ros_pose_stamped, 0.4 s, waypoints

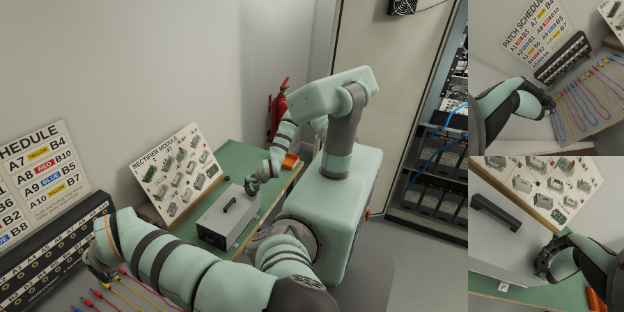R 362 -255 121, -1 0 -100, 95 -31 -1, 19, tips 12 23 104, 21 55 105, 5 54 105. L 299 441 463, 0 0 -100, -99 -17 0, 0, tips 12 -35 104, 20 -41 105, 5 -42 105. Base. Camera -121 598 995, 46 -69 -57, -85 -53 -4
right_pose: {position: {x: 0.3617, y: -0.2553, z: 0.1212}, orientation: {x: -0.810, y: -0.587, z: 0.006, w: 0.003}}
right_gripper: {position: 0.0185}
right_thumb: {thumb_x: 0.0121, thumb_y: 0.0232, thumb_z: 0.1037}
right_index: {index_x: 0.0212, index_y: 0.0545, index_z: 0.1050}
right_middle: {middle_x: 0.0053, middle_y: 0.0541, middle_z: 0.1047}
left_pose: {position: {x: 0.2987, y: 0.4405, z: 0.4632}, orientation: {x: -0.765, y: 0.644, z: -0.001, w: 0.001}}
left_gripper: {position: 0.0000}
left_thumb: {thumb_x: 0.0124, thumb_y: -0.0351, thumb_z: 0.1038}
left_index: {index_x: 0.0201, index_y: -0.0413, index_z: 0.1050}
left_middle: {middle_x: 0.0053, middle_y: -0.0416, middle_z: 0.1050}
base: {forward: 0.0000, left: 0.0000, turn_left: 0.000}

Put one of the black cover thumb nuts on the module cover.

right_pose: {position: {x: 0.3615, y: -0.2529, z: 0.1199}, orientation: {x: -0.921, y: -0.389, z: 0.006, w: 0.003}}
right_gripper: {position: 0.0040}
right_thumb: {thumb_x: 0.0169, thumb_y: 0.0482, thumb_z: 0.0937}
right_index: {index_x: 0.0181, index_y: 0.0404, index_z: 0.1010}
right_middle: {middle_x: 0.0046, middle_y: 0.0429, middle_z: 0.1002}
left_pose: {position: {x: 0.3000, y: 0.4416, z: 0.4626}, orientation: {x: -0.765, y: 0.644, z: -0.001, w: 0.000}}
left_thumb: {thumb_x: 0.0115, thumb_y: -0.0386, thumb_z: 0.1022}
left_index: {index_x: 0.0196, index_y: -0.0398, index_z: 0.1045}
left_middle: {middle_x: 0.0055, middle_y: -0.0395, middle_z: 0.1048}
